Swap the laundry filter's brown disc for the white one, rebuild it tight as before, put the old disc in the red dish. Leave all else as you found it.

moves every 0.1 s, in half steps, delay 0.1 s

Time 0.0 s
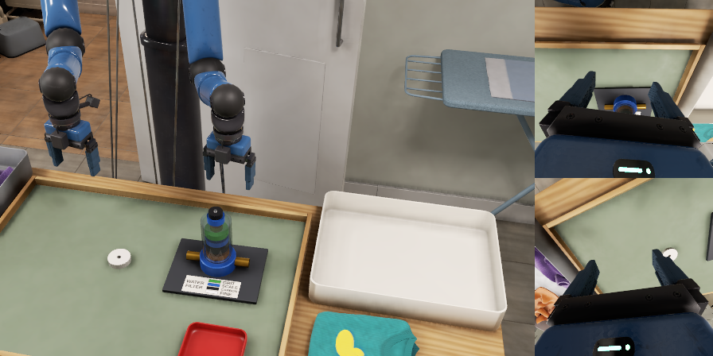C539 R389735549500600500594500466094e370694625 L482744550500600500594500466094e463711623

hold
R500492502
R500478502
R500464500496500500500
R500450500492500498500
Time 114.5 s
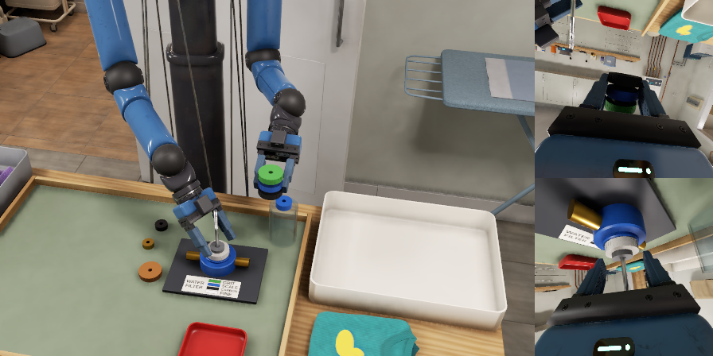C539 R479759508552571452568500574066e411706606 L506720516481535408598500480053e500713647

R492496506
R482492518 L500500502
R464488530500502500500 L494500502
R446482539502504502500 L484500498
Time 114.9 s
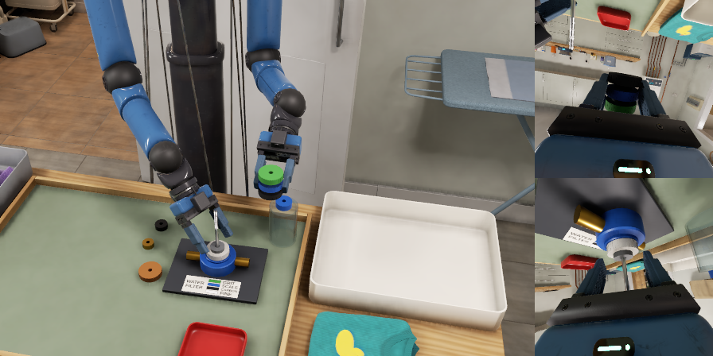C539 R474757511551571452568500573066e408709610 L506721516481535408598500480053e500713648

R431488541510512510500 L468500494
R422502531522524520500 L454500489
R416512521532534526500 L440502483
R414516517536538528500 L430504479500502500500
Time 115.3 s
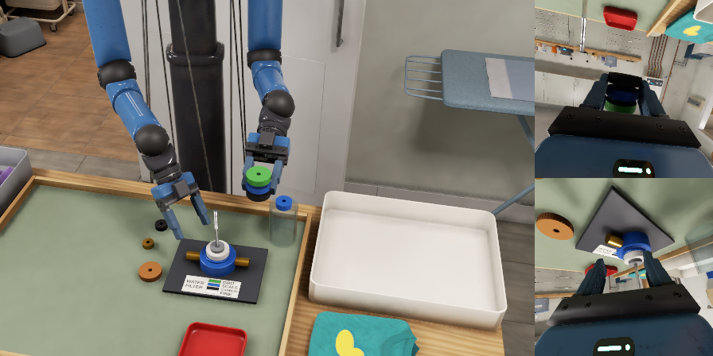C539 R458757519534583457579500561066e404711617 L496721514482535408598500481053e502713647

R414516517538538526500 L428504479
R414514519540538522500 L430502479
R418516523542538521500 L436504483
R430520521542538517500 L450506487
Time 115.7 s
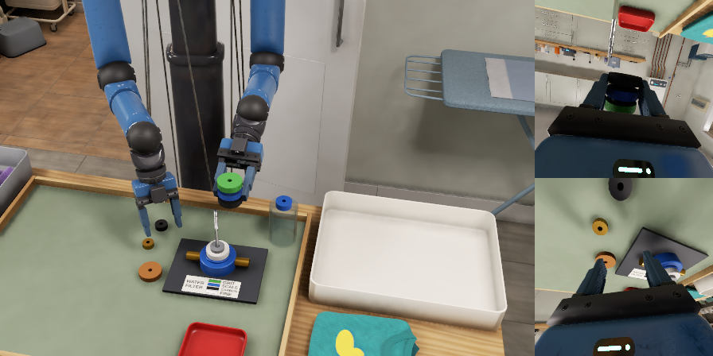C539 R439761523509597478593500536066e404709611 L481722510481535408598500480053e503713642

R450526517538532512500 L466510494
R472528512528524508500 L482516498
R488522506518516506500 L496512498
R498510502 L500506500
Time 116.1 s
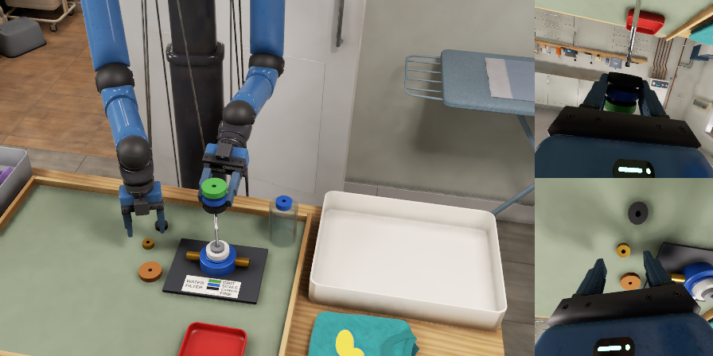C539 R432766526500600499598500518066e406706603 L476725508481535408598500480053e503713640

R500502502
R500500502500500500500
hold
hold
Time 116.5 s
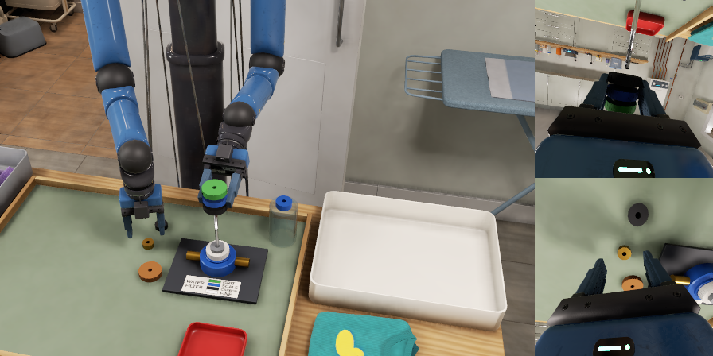C539 R432767526500600500599500517066e406706602 L476725509481535408598500480053e503713640

hold
hold
hold
hold
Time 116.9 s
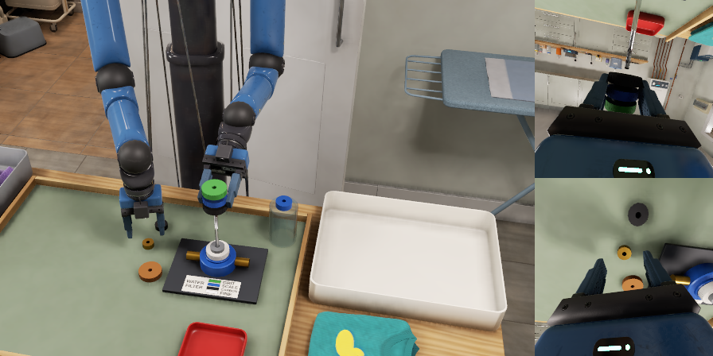C539 R432767526500600500599500517066e406706602 L476725509481535408598500480053e503713640

L500498502
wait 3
R500514500502500500478 L500506500
R500528500 L500514500
R500536500 L500516500
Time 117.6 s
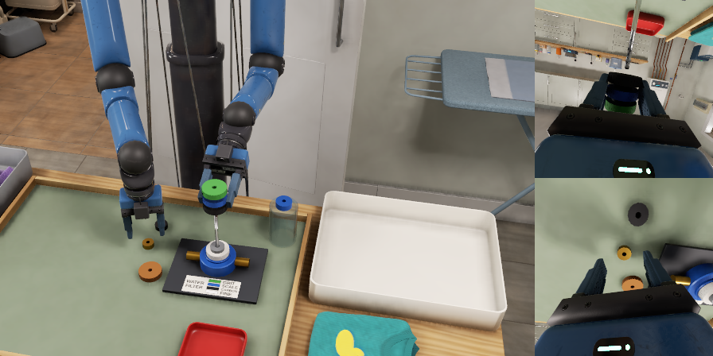C539 R432769526500600500599500517066e406706602 L476726509481535408598500480053e503713641

R500538502 L500518500
R500532502 L500524500
R500520500 L500530500
R500510500 L500536502
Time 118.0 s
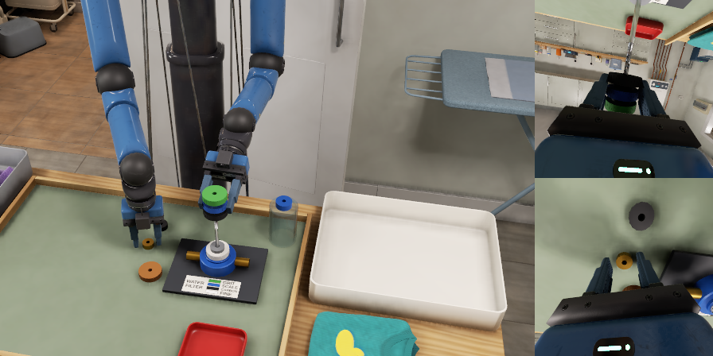C539 R432777526500600501599500517044e406705601 L476731508481535408598500480053e503713641

L500536502
L500536500
L500536500
L500544500
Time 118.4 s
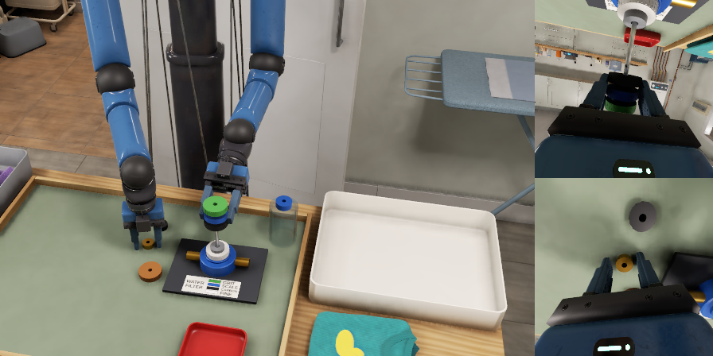C539 R432777526500600500599500517044e406705601 L476740508481535408598500480053e503713641

L500552500
L500556500
L500554500
L500542500
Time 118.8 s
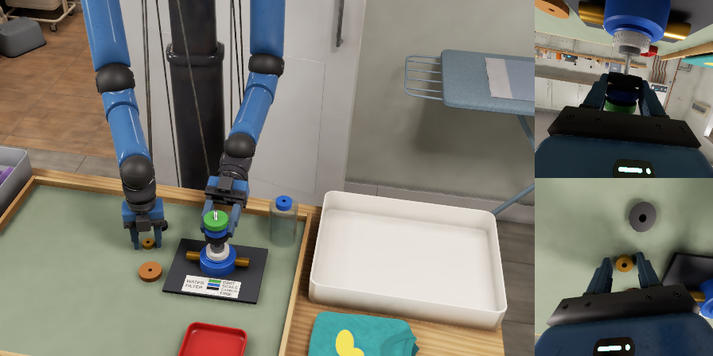C539 R432777526500600500599500517044e406705601 L476751508481534408598500480053e503713638

L500526502
hold
L500500500
hold
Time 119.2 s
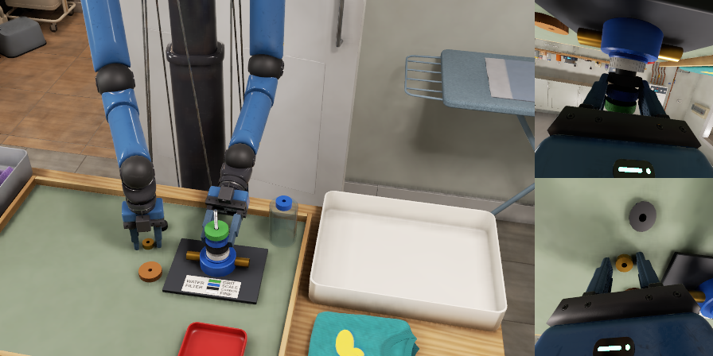C539 R432777526500600500599500517044e406705601 L476756509481534408598500480053e502713638

hold
R500500500500500500460 L500500500500500500515
R500500500500500500460
R500498500500500500460
hold
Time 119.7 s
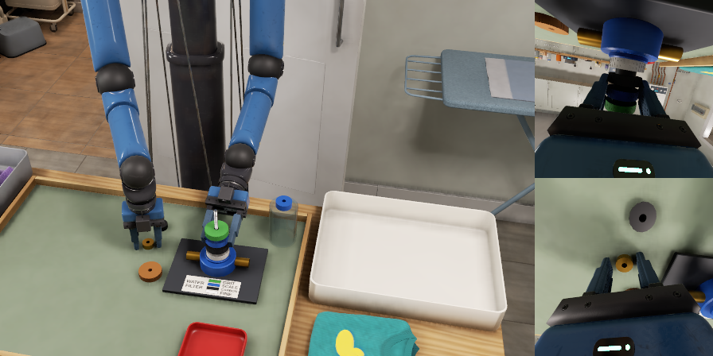C539 R432777526500600500599500517029e406705601 L476756509481534408598500480056e502713638

R500500500500500500471
hold
R500490500 L502500510
R500474500 L506500526
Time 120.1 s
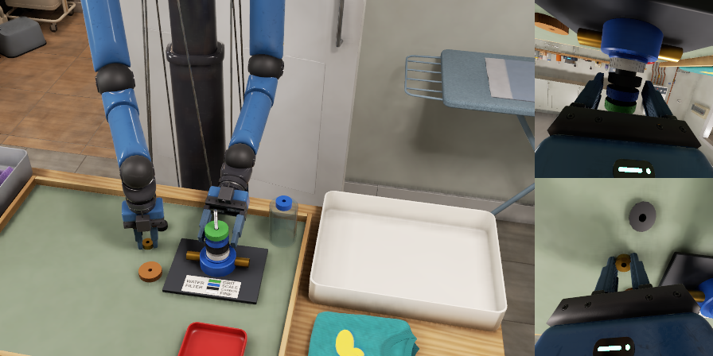C539 R432776526500600500599500517025e406705601 L476756509481535408598500480068e503713639

R502452500500482500500 L509498548
R502428502500450500500 L515498570
R500418502500430500500 L517498574500498500500
R500426500500430500500 L519496562500492500500
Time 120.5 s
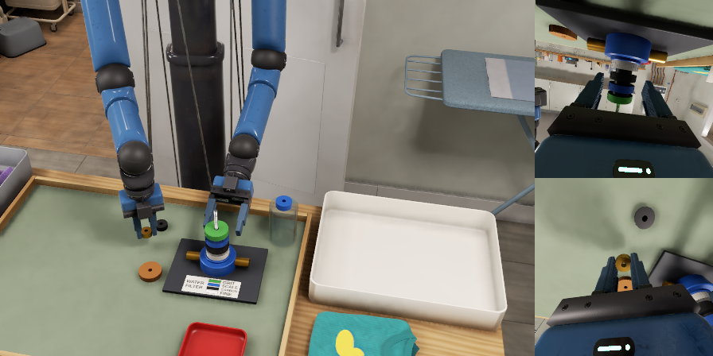C539 R432762526500600500588500548025e406706602 L479756523481535408598500480068e505712651

R502434498500432500500 L519496550500488500500
R504440498500436500500 L519498544500488500500
R506450496502442500500 L522496536500484500500
R508458496502446502500 L522492532500482500500
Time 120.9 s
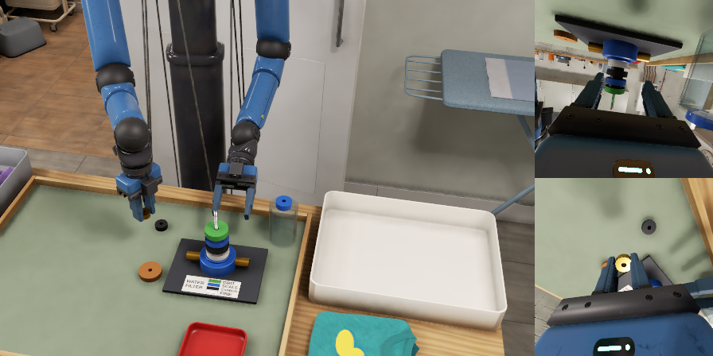C539 R432749526500600500555500583025e407705600 L484755533491535407600500490068e509710661

R508458496500448500500 L524490532498482500500
R512456496498442500500 L528490536498478500500
R524448492494422500500 L537488546500470500500
R536442488492402500500 L549480553498466500500
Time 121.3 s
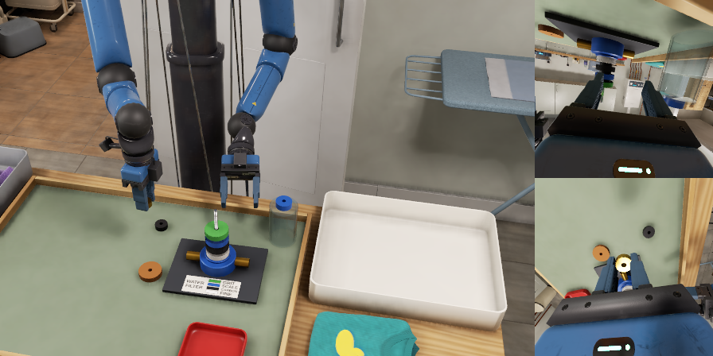C539 R436739525500600498509502600025e409704598 L490753541508535407600499508068e514707667

R548446483490394500500 L557476551498464500500
R558458479492394502500 L562476539500462500500
R568468475498394504500 L560478525500466500500
R574478471504392506500 L550482509500472500500
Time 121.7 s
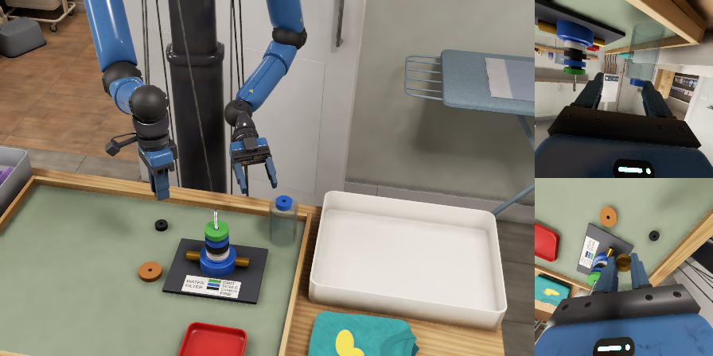C539 R448729520502600495434506575025e415699591 L503748550532534412594500534068e519705671

R584488467508392506500 L536490490500478500500
R590496467508396506500 L522496480500484500500
R588500469504404504500 L512500486
R576502473500416500500 L504500496500498500500
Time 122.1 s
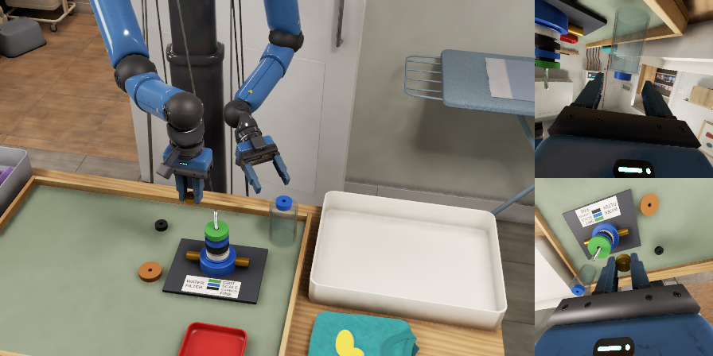C539 R468728513499600501400499505025e428686580 L509746548542534416589500545068e516707668

R556502481498436498500
R536502488498460498500
R516500494500480498500
R504500498
